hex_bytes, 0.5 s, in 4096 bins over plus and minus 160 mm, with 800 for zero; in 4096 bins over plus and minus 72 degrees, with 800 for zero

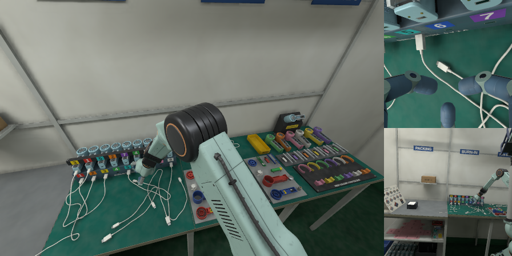R -268 655 481, -47 86 20, 78 51 -35, 28, tips 0 -22 133, 19 11 132, -19 11 132. Base. Camera 731, 0 59 81, 100 0 0

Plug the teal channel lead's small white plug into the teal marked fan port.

7CC7F598D80D82A858F878008A87B173478C7858CE78E78B800800800
